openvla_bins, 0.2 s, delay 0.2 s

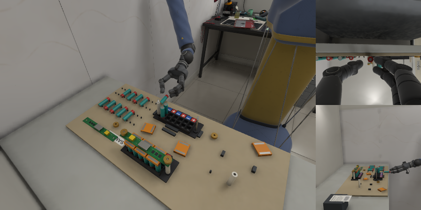R 49 -71 803, -45 77 -44, 86 25 -43, 27, tips 0 -26 177, 15 24 178, -15 24 178. Base. Camera 529, -5 -74 -67

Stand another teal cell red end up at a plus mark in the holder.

127 130 128 116 132 127 45 128 128 128 128 128 128 128 128 128 128 128 128
